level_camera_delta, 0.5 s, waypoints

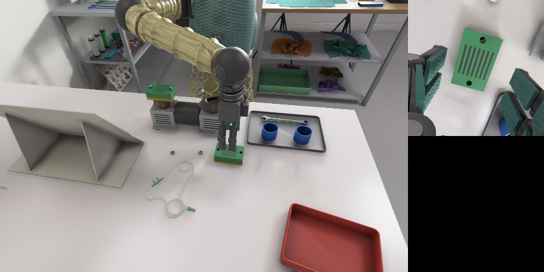R 50 504 498, 0 100 0, 22 0 98, 76. Base. Camera 603, -4 71 71, 100 5 0

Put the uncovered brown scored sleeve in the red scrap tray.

R484403558503500516500 B500500500
